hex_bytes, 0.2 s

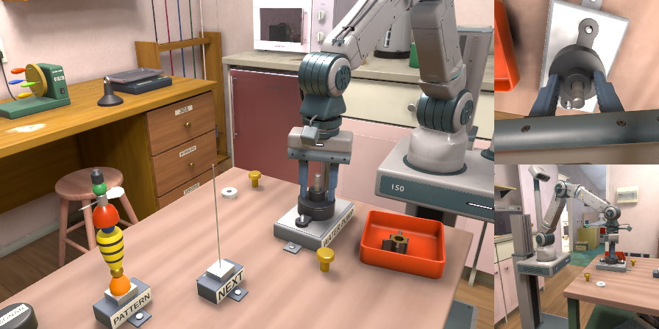R 124 360 660, -1 100 0, -96 -1 30, 41. Base. Camera 1395, -1 41 91, 100 3 0

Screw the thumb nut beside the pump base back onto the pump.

8008008008008008009FF800800800
